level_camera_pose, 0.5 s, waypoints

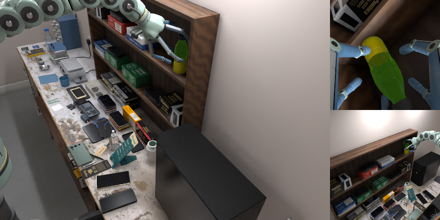R 70 445 972, 66 70 26, 65 -71 26, 95, tips 0 -54 191, 51 -17 191, 31 43 191, -32 43 191, -51 -17 191. Camera 1059, 2 61 79, 100 -4 0
R518611493566570526565429526095t500500500i500500500m500500500r500500500l500500500

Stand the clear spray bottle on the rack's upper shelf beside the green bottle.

R497604485566571526566429527103t500496500i504499500m503504500r497503500l496499500
